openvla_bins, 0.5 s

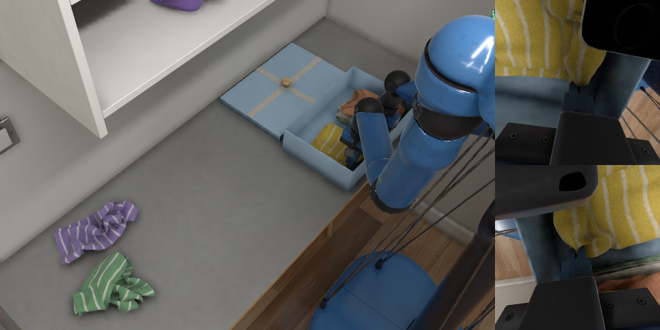R 390 -81 1684, -18 68 71, -76 -55 34, 2. L 319 -17 1632, -5 58 81, 76 55 -35, 3. Base. Camera 1333, 1 -61 -79

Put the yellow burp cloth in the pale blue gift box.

128 137 139 128 132 125 0 128 137 139 126 130 127 12 128 128 128
